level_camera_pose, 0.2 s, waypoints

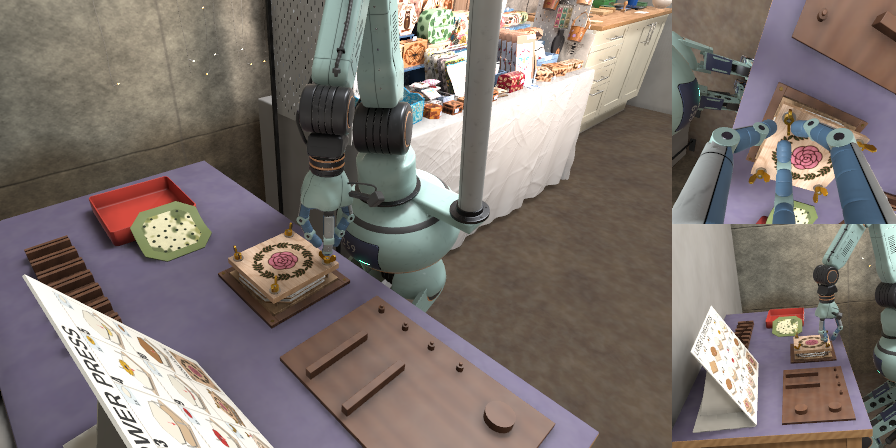R -11 473 664, 0 100 -1, -81 -1 -59, 19, tips 0 -18 147, 15 9 146, -15 9 146. Base. Camera 560, 1 54 84, 100 -1 0
R497618416500600499419499441019t500500500i500500500m500500500 B500500500

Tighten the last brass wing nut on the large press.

R497618416500600500455500411019
